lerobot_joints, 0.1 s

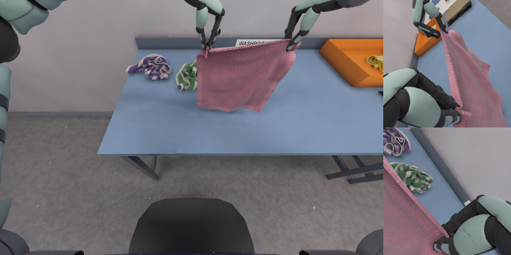R joints 123 87 -87 107 118 -79 59, 543 -251 1103, -1 0 -100, 97 23 -1, 0, tips 12 33 105, 18 41 105, 3 43 105. L joints 116 43 -69 81 132 -78 19, 540 -40 1104, 0 -1 -100, -36 93 -1, 0, tips 11 -33 105, 18 -43 106, 4 -46 106. Torso joints 174. Base. Head 0 46. Camera 183 1 1274, 52 0 -85, 0 -100 0
{"right_j1.pos": 123.4, "right_j2.pos": 87.1, "right_j3.pos": -87.2, "right_j4.pos": 106.9, "right_j5.pos": 118.3, "right_j6.pos": -79.5, "right_j7.pos": 58.5, "right_grip.pos": 0, "right_thumb_x.pos": 11.7, "right_thumb_y.pos": 32.6, "right_thumb_z.pos": 104.8, "right_index_x.pos": 18.0, "right_index_y.pos": 41.2, "right_index_z.pos": 105.2, "right_middle_x.pos": 3.2, "right_middle_y.pos": 43.0, "right_middle_z.pos": 105.0, "left_j1.pos": 116.0, "left_j2.pos": 43.3, "left_j3.pos": -68.6, "left_j4.pos": 80.6, "left_j5.pos": 131.5, "left_j6.pos": -78.5, "left_j7.pos": 18.7, "left_grip.pos": 0, "left_thumb_x.pos": 11.5, "left_thumb_y.pos": -33.0, "left_thumb_z.pos": 104.8, "left_index_x.pos": 17.9, "left_index_y.pos": -43.1, "left_index_z.pos": 105.8, "left_middle_x.pos": 4.4, "left_middle_y.pos": -45.6, "left_middle_z.pos": 106.2, "t1.pos": 174.0, "forward.pos": 0.0, "left.pos": 0.0, "turn_left.pos": 0.0, "pan.pos": 0.0, "tilt.pos": 45.9}

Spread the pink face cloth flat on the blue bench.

{"right_j1.pos": 123.3, "right_j2.pos": 87.3, "right_j3.pos": -87.3, "right_j4.pos": 106.8, "right_j5.pos": 118.2, "right_j6.pos": -79.4, "right_j7.pos": 58.4, "right_grip.pos": 0, "right_thumb_x.pos": 19.1, "right_thumb_y.pos": 72.4, "right_thumb_z.pos": 79.6, "right_index_x.pos": 13.7, "right_index_y.pos": 14.4, "right_index_z.pos": 88.3, "right_middle_x.pos": 4.6, "right_middle_y.pos": 29.2, "right_middle_z.pos": 96.7, "left_j1.pos": 115.9, "left_j2.pos": 43.4, "left_j3.pos": -68.7, "left_j4.pos": 80.6, "left_j5.pos": 131.5, "left_j6.pos": -78.7, "left_j7.pos": 18.5, "left_grip.pos": 0, "left_thumb_x.pos": 18.6, "left_thumb_y.pos": -72.2, "left_thumb_z.pos": 79.8, "left_index_x.pos": 14.8, "left_index_y.pos": -15.4, "left_index_z.pos": 89.2, "left_middle_x.pos": 4.1, "left_middle_y.pos": -29.6, "left_middle_z.pos": 97.0, "t1.pos": 174.0, "forward.pos": -1.8, "left.pos": -61.3, "turn_left.pos": 0.1, "pan.pos": -0.1, "tilt.pos": 45.9}
